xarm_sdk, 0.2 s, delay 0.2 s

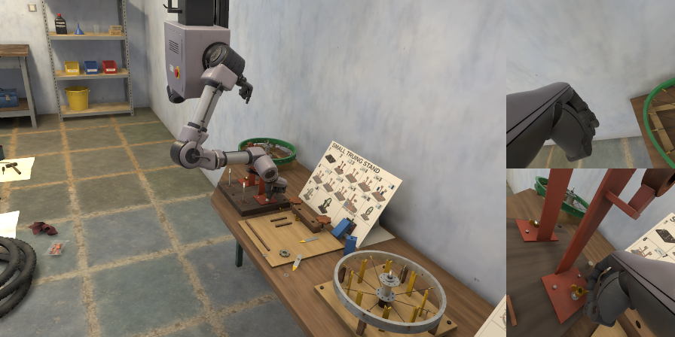R 255 -251 57, 2 8 -100, 87 50 6, 0, tips 15 38 108, 21 51 109, 5 45 63, -12 43 56, -28 40 51. L 440 420 282, 0 0 -100, -93 -37 0, 0, tips 21 -44 81, 20 -47 125, 5 -44 74, -11 -40 66, -27 -38 60. Base. Camera -508 -1497 871, 43 80 -42, 89 -44 6
right.set_servo_cartesian([254.5, -251.1, 56.9, 176.8, -3.6, 120.0])
right.set_gripper_position(0)
right.move_thumb(15.3, 38.1, 107.8)
right.move_index(21.2, 51.1, 109.0)
right.move_middle(5.0, 44.8, 62.8)
right.move_ring(-11.8, 43.2, 55.5)
right.move_little(-27.7, 39.7, 50.9)
left.set_servo_cartesian([439.7, 420.1, 282.3, -179.8, -0.1, -68.1])
left.set_gripper_position(0)
left.move_thumb(20.8, -43.9, 80.6)
left.move_index(20.4, -47.3, 124.6)
left.move_middle(5.0, -43.9, 74.1)
left.move_ring(-11.3, -39.9, 66.1)
left.move_little(-27.1, -37.7, 60.0)
base.move(0.0, 0.0, 0.0)

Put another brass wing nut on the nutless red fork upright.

right.set_servo_cartesian([254.7, -251.4, 53.3, 176.8, -3.5, 120.0])
right.set_gripper_position(5)
right.move_thumb(16.6, 45.4, 104.0)
right.move_index(20.3, 44.1, 104.1)
right.move_middle(5.0, 44.1, 63.3)
right.move_ring(-11.6, 42.6, 55.8)
right.move_little(-27.3, 39.4, 51.2)
left.set_servo_cartesian([439.7, 420.0, 282.4, -179.9, -0.2, -68.3])
left.move_thumb(20.8, -44.0, 80.7)
left.move_index(20.1, -47.9, 125.0)
left.move_middle(5.0, -43.4, 74.5)
left.move_ring(-11.1, -39.9, 66.0)
left.move_little(-26.8, -37.0, 60.4)
